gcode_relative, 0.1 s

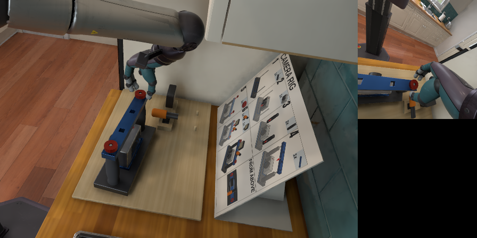R 502 293 173, 2 2 -100, -95 33 -1, 39, tips 15 20 124, 24 74 126, 6 74 126, -10 40 66, -21 39 59. Camera 753 -267 643, -18 72 -68, 94 33 10

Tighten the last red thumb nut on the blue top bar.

G91 G1 X-0.1 Y0.0 Z-0.7 A0.2 B0.0 C1.1 S39.0
